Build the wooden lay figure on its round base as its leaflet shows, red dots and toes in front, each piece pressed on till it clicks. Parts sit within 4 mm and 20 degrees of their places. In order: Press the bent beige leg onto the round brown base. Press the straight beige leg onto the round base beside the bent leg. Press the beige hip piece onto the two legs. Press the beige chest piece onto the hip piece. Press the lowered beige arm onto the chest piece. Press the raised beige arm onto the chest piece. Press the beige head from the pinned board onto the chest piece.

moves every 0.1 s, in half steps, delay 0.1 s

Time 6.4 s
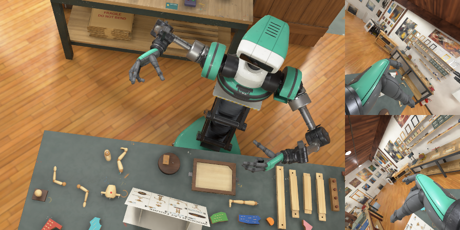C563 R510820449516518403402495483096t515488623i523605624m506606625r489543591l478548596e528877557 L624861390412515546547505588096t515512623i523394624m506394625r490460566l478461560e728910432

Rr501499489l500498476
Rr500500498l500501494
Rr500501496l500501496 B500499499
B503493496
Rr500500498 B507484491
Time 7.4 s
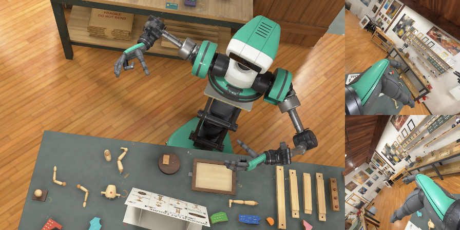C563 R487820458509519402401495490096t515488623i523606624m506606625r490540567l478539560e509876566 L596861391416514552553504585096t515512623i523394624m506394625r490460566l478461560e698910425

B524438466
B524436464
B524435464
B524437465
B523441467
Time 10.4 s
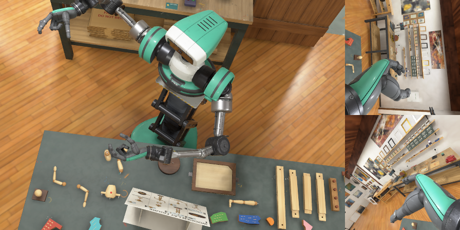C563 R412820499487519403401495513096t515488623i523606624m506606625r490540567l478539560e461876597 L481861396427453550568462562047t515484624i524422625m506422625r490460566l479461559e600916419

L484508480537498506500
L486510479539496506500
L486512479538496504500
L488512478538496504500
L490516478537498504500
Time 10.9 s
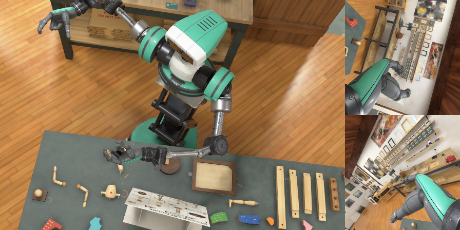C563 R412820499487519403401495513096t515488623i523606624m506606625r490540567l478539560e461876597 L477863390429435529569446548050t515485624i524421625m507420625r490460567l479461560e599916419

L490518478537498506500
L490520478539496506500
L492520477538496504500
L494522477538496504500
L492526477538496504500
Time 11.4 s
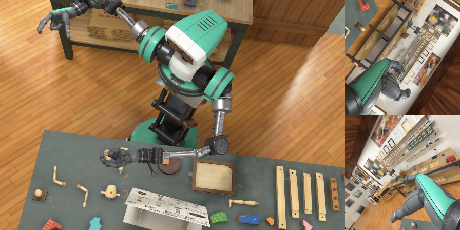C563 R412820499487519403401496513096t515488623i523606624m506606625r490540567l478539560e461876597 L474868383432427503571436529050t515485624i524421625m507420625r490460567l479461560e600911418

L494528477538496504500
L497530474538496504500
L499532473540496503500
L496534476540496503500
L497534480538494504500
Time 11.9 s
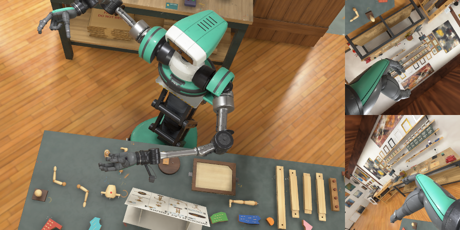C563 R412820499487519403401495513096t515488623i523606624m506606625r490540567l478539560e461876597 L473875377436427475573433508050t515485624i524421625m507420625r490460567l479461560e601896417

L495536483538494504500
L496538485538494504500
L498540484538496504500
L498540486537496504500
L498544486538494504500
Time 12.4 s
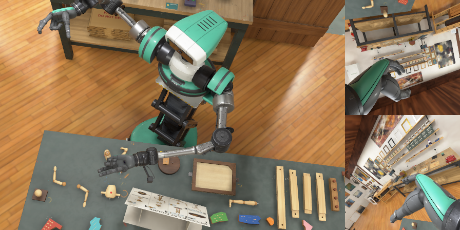C563 R412820499487519403401496513096t515488623i523606624m506606625r490540567l478539560e461876597 L472886371440438449576437488050t515485624i524421625m507420625r490460567l479461560e599893417

L499544488538494504500
L499544490538494504500
L500546492537492504500
L500546494537492504500
L501548496538492504500
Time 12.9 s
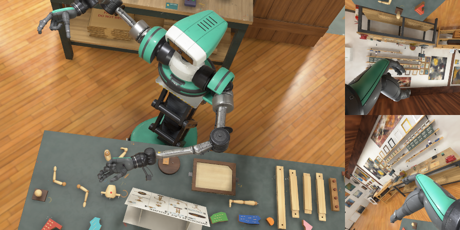C563 R412820499487519403401495513096t515488623i523606624m506606625r490540567l478539560e461876597 L472898367446457427580447472050t515485624i524421625m507420625r490460567l479461560e597893417

L501546498536494502500
L500530500521496502500
L500510500e494492502
L500500500502500499500e498492501
Le498494501
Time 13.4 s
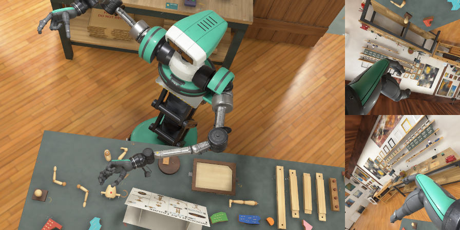C563 R412820499487519403401495513096t515488623i523606624m506606625r490540567l478539560e461876597 L472906367450472418582455465050t515485624i524421625m507420625r490460567l479461560e596892417

hold
hold
L504520499515496502500
L506540498530494504500
L507552502537492504500
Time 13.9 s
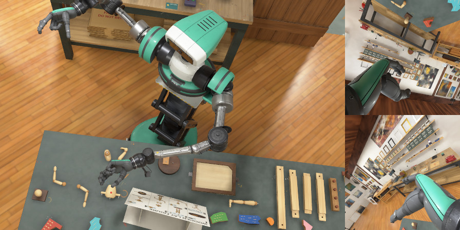C563 R412820499487519403401495513096t515488623i523606624m506606625r490540567l478539560e461876597 L472910366451478416583458463050t515485624i524421625m507420625r490460567l479461560e596893417

L505552503538490504500
L504554505538490502500
L502552508538490502500
L503552512537490504500
L506554513537490504500
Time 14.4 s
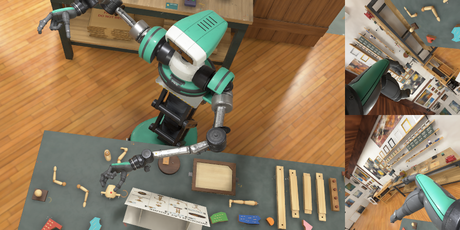C563 R412820499487519403401496513096t515488623i523606624m506606625r490540567l478539560e461876597 L473924368459506409587474458050t515485624i524421625m507420625r490460567l479461560e594894418

L506554515538490502500
L504554515538490502500
L505552517536488502500e492498502
L505554519536488502500
L504550522536488502500
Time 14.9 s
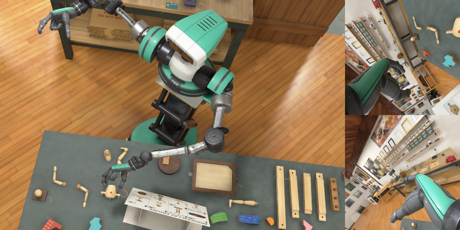C563 R412820499487519403401495513096t515488623i523606624m506606625r490540567l478539560e461876597 L475940372466535413592491461050t515485624i524421625m507420625r490460567l479461560e592895418

L506554523537488500500
L507550525537488500500
L506550528536488502500
L506550529535488501500
L506550529537486500500
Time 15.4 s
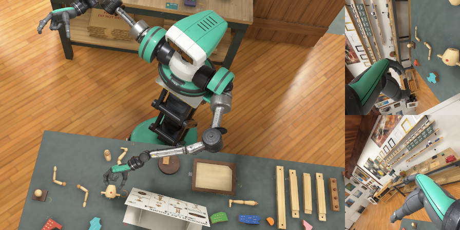C563 R412820499487519403401495513096t515488623i523606624m506606625r490540567l478539560e461876597 L476955379474562426595504470050t515485624i524421625m507420625r490460567l479461560e590898418

L507546531537486500500
L508548535535486501500
L506546536535486499500
L506544538537486498500e490506503
L506542538537486498500e490504503
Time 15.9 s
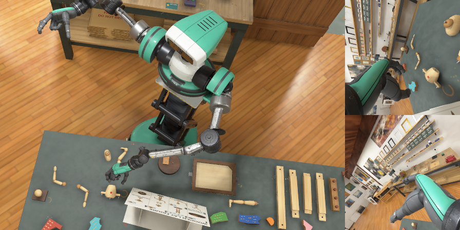C563 R412820499487519403401495513096t515488623i523606624m506606625r490540567l478539560e461876597 L478968388483584448598511485050t515485624i524421625m507420625r490460567l479461560e589901419

L506542538535486499500
L507542540534486497500
L507538542536486496500
L505536542536486496500
L506536544534486497500
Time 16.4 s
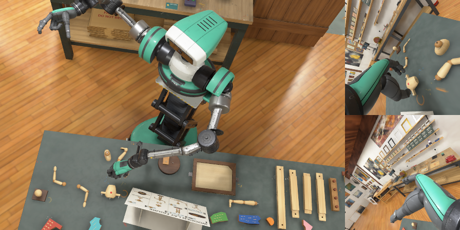C563 R412820499487519403401496513096t515488623i523606624m506606625r490540567l478539560e461876597 L480980400489597476599511501050t515485624i524421625m507420625r490460567l479461560e587905419

L506532544534484497500
L506532544536484494500
L506530544536484494500
L506528544534486495500e493518504
L505522534526488495500
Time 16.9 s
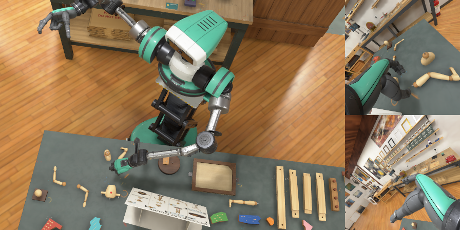C563 R412820499487519403401496513096t515488623i523606624m506606625r490540567l478539560e461876597 L482988412495600507598504518050t515485624i524421625m507420625r490460567l479461560e586911420

L503514524518492497500
L502508514510496499500
hold
hold
hold
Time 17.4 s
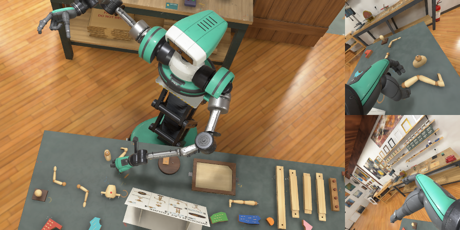C563 R412820499487519403401495513096t515488623i523606624m506606625r490540567l478539560e461876597 L482991417496598518597500523050t515485624i524421625m507420625r490460567l479461560e586912421

L496516501
L492534502500498500500
L491552505
L491558505498498501500
L493550506
L499534502
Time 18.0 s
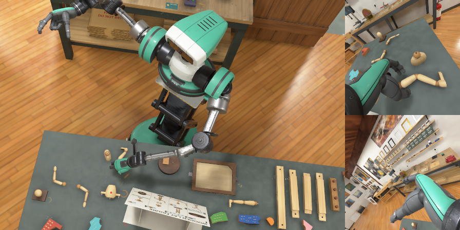C563 R412820499487519403401496513096t515488623i523606624m506606625r490540567l478539560e461876597 L480999418496598518597500524050t515485624i524421625m507420625r490460567l479461560e581920424

L500516500
hold
hold
hold
Lt500497500i500503500m500502500
Lt500495500i500505500m500504500
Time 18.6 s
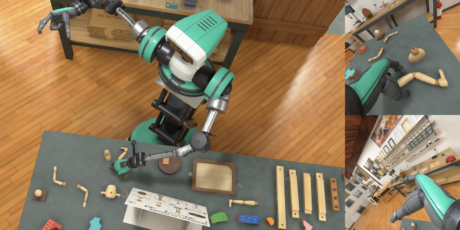C563 R412820499487519403401495513096t515488623i523606624m506606625r490540567l478539560e461876597 L480999418496598517597500524050t515485624i524421625m507420625r490460567l479461560e581921425

Li500505500m500504500
Lt500496500i500505500m500504500
Lt500496500i500505500m500504500
Li500505500m500504500
Lt500496500i500505500m500504500
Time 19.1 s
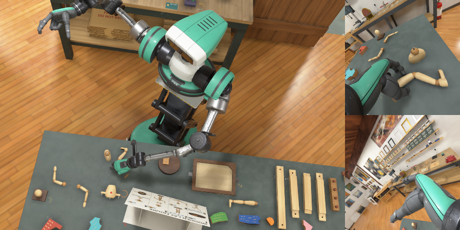C563 R412820499487519403401495513096t515488623i523606624m506606625r490540567l478539560e461876597 L480999418496598517597500524036t515479624i524429625m507427625r490460567l479461560e581921425

Lt500496500i500505500m500504500
Lt500496500i500505500m500504500
Lt500496500i500505500m500504500
Lt500496500i500505500m500504500
Lt500496500i500505500m500504500
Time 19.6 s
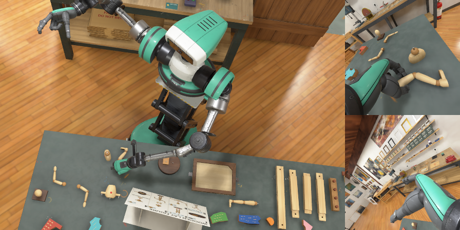C563 R412820499487519403401496513096t515488623i523606624m506606625r490540567l478539560e461876597 L480999418496598517597500524024t515474624i524436626m507433625r490460567l479461560e581921425

Lt500501500i500501500m500504501
Lm500504501
Lm500505500
Lm500506500
Lt500495499i499503499m499503499r500500499
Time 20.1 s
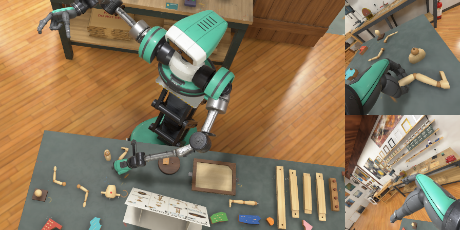C563 R412820499487519403401496513096t515488623i523606624m506606625r490540567l478539560e461876597 L480999418496598517597500524022t515475624i524438626m507439626r490460567l479461560e581921425

Lt501484496i499508498m499505497r500500497l500500498
Lt502476493i498511496m499509495
Lt502475492i498511496m500511495r500500497l501500497
L500500500i498512496m500512495r500500497
Lr500500497l501499497
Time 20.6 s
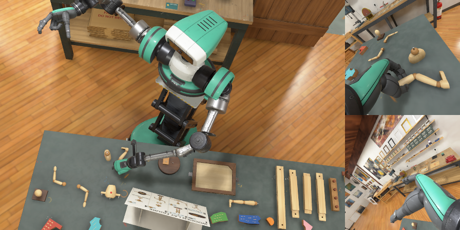C563 R412820499487519403401495513096t515488623i523606624m506606625r490540567l478539560e461876597 L480999418496598517597500524017t515472624i523440625m507439625r490460563l479461557e581921425

Lr500500497
L500494500r500500497l500500498
L500486500r500500497l500500498
L500478500
L500472500e504478493
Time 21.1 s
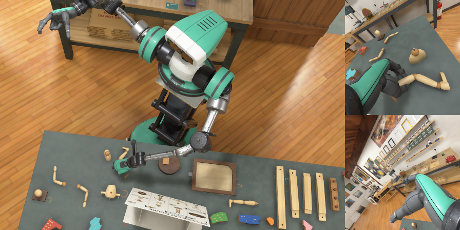C563 R412820499487519403401496513096t515488623i523606624m506606625r490540567l478539560e461876597 L480999418496598517597500524017t515472624i524440625m507439626r490460559l479460553e582920424

L500470500t502476492m498512494r500499498l500499498e506476492
L500470500e506480492
L501482502e503488495
Lr499499499l500499499
hold
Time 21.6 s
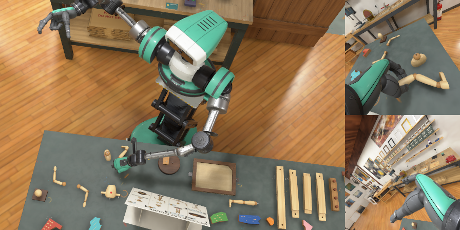C563 R412820499487519403401495513096t515488623i523606624m506606625r490540567l478539560e461876597 L480998419496598517597500524017t515472624i523440625m506440625r490459557l479459551e582915423

hold
R517518493498494507500t500503501i500494501m500497500 L508488500495502505500r500498500
R535538484498486515500t500508501i500489501m500492500 L516478500491506513500
R551556473496480522500t500512501i501486501m500488500 L524468497486510518500
R559566467494476524500t500512500i501488500m500488500 L529466498483514521500
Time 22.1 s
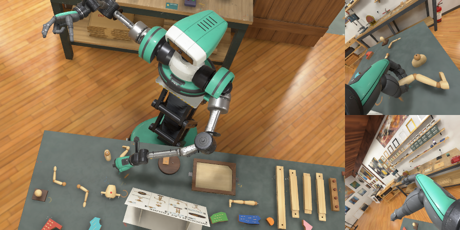C563 R419826496493516402401486505086t515496624i523594626m506599625r490540567l478539560e455891593 L483994418488599511598509520017t515472624i523440625m506440625r490457556l478458551e588913420

R565570463495474526500t500511500i500489500m500488500e462650421 L531464498484514525500
R565570465495474526500t500512500i500489500m500488500 L531466500486514525500
R566570467495474526500t500507500i500495500m500488500 L534466501486516525500
R566570469495474526500t500505500i500496500m500495500 L536466502486516525500
R564570468495474526500t500504500i500498500m500496500 L536468502486516525500
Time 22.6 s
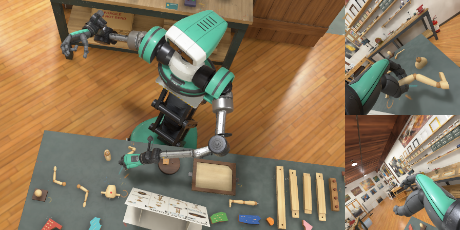C563 R437844487513511401408463484057t515510624i524581626m506581625r490540567l478539560e452926576 L490984417467595500594533504017t515472624i523440625m506440625r490457556l478458551e606912418

R564572468495474526500t499500500i500499500m501500500 L535472501486516525500
R563572466495474526500t500509499i500496499m500495499r500500499l501500499 L533474499489516526500
R563570466495474528500t500502500i500499500m500499500l501500500 L535476499489516526500
R565570465495474528500t501507500i500497500m500496500e553562504 L537476498488518524500
R566570467495474526500t500498500i500501500m500501500 L539478499488518524500
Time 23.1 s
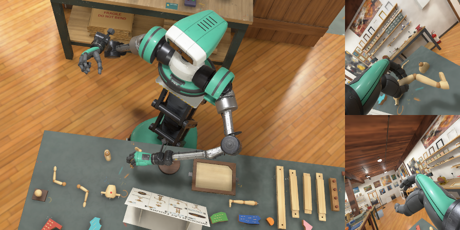C563 R454863479532512406426441467048t515516624i524578625m506578625r490540566l479539559e465947572 L499977417446584494584552485017t515472624i523440625m506440625r490457556l478458551e619911419

R566570467495472526500i500501500m500501500 L539478499488518524500
R564568468495474526500 L537480500490518524500
R562568468495476526500 L537480498490520524500
R560566469494476524500 L539482498490520524500
R559566467494476524500 L539484499488520524500
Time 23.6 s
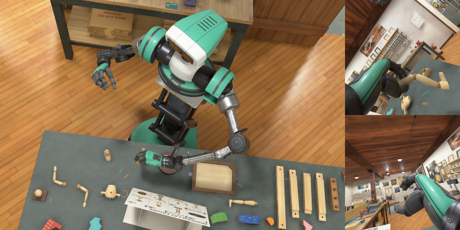C563 R472881471549517414450425457050t515514624i524579625m506579625r490540566l479539559e477957573 L509971416429570496567566465017t515472624i523440625m506440625r490457556l478458551e627908420

R561568466495476526500 L540486501488520524500
R566570467495474528500 L540488501490520524500t501476492i498512495m500511495
R566570467495474528500 L540488501490520524500
R566570467495474528500 L540490501487520522500
R565570465495474528500 L538490504487520522500
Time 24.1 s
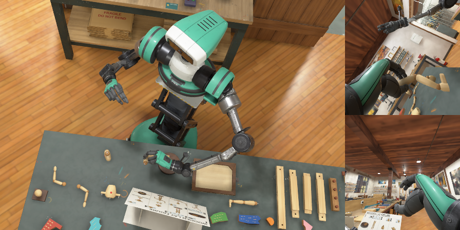C563 R490900463562526426480414453050t515514624i524579625m506579625r490540566l479539559e486964567 L519967417415553504544573447017t514472624i523441625m506439625r490457556l478458551e632909422

R567570465493474529500 L538492504487520522500
R567570465493474529500 L539494506486520523500
R567568465495476528500 L539494506485520521500
R567568465495476528500 L540496508485520521500
R568570467495476528500 L540498510483520519500t504476492i498511496
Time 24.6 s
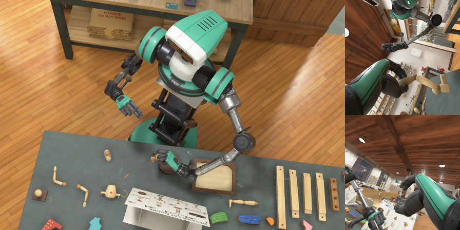C563 R508918454569539439513411457050t515514624i524579625m506579625r490540566l479539559e489966559 L530965419408537513519571432017t514472624i523441625m506439625r490457556l478458551e634910423

R568570467495474528500 L539500512483520519500
R568568467495474528500 L539502512481518520500
R567568465495476528500 L537504515480518518500
R567570465495476526500 L538506517478518517500
R569570464495476526500 L537510521475516515500
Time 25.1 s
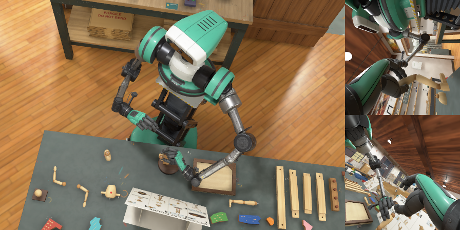C563 R526938445570554454544416468050t515514624i524579625m506579625r490540566l479539559e489966548 L540965423406525523495558419017t514472624i523441625m506440625r490457556l478458551e635911423

R569568466495476528500 L536512525475514515500
R568564467495476528500 L532512526475512513500
R553552475496482522500 L525512522478508510500
R536536482498488515500e492490471 L517508516485506506500
R518518491e487492485 L507504510493504504500
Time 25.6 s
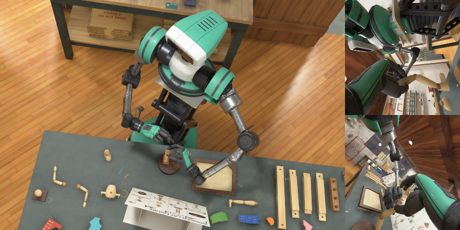C563 R541953438566566464565426481050t515514624i524579625m506579625r490540566l479539559e490964536 L548968429406520527483540410017t515472624i523441625m506440625r490457556l478458551e639911425

R503506497 Le497492497
R499500502500500500500
hold
hold
hold
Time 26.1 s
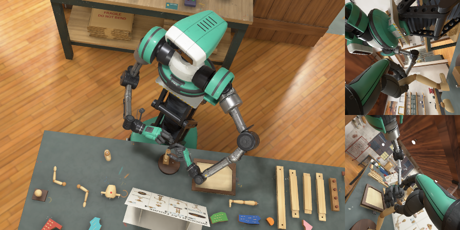C563 R542954438565567465566427482050t515514624i524579625m506579625r490540566l479539559e489964535 L548968429406519527482539410017t515472624i523441625m506440625r490457556l478458551e638910425

hold
L499504498501498498500
L501508496503496497500
L503510495503496497500
L501510498504496499500
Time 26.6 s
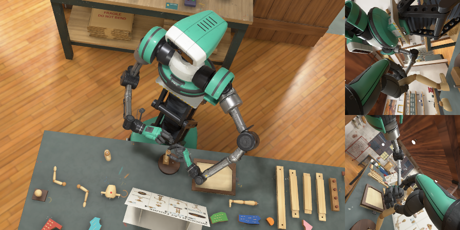C563 R542954438565567464566427482050t515514624i524579625m506579625r490540566l479539559e489964535 L548970429406520526484540410017t515472624i523441625m506440625r490457556l478458551e638911425

L499508498502498499500
hold
hold
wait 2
L502502501500498500500
L501504502
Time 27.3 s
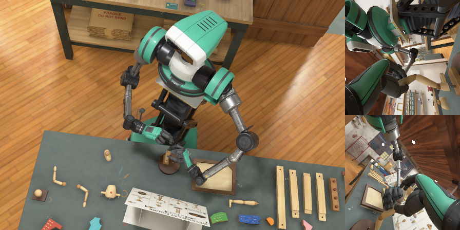C563 R542954438565567464566427482050t515514624i524579625m506579625r490540566l479539559e489964535 L548971428405520525485541410017t515472624i523441625m506440625r490457556l478458551e638911425

L501504502
L500504500
L500504500
L500504500
L500504500
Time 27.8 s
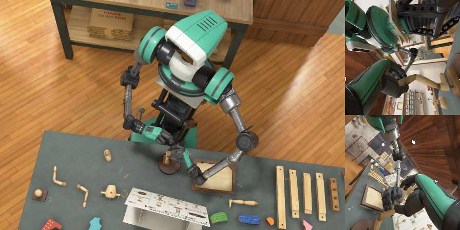C563 R542954438565567464566427482050t515514624i524579625m506579625r490540566l479539559e489964535 L548972428405520524486541410017t515472624i523441625m506440625r490457556l478458551e638912425

L500504500
hold
hold
hold
R499502490502492501500e486486481
R497506480504484501500e472470460 L500500500
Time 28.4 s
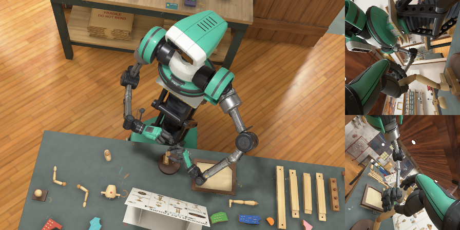C563 R542954438565567465566427482050t515514624i524579625m506579625r490540566l479539559e488963534 L548973428405520524486541410017t515472624i523441625m506440625r490457556l478458551e637912425

R492510471507478502500e469460442 L500502500t504475492
R491514467509474502500e477456432 L500504500
R493516467509472504500e491456424
R493520467509472504500 L500502500
R494528471509474502500 L502502499501500502500
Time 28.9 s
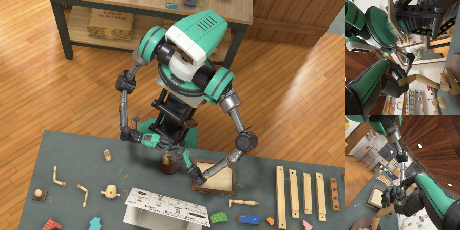C563 R540958431569570485570429492050t515514624i524579625m506579625r490540566l479539559e484952516 L548974428405520524486541410017t515472624i523441625m506439625r490457556l478458551e637912424

R495532474509476502500
R497534482505482503500 L501502502
R499530488503490503500
R499518496
hold
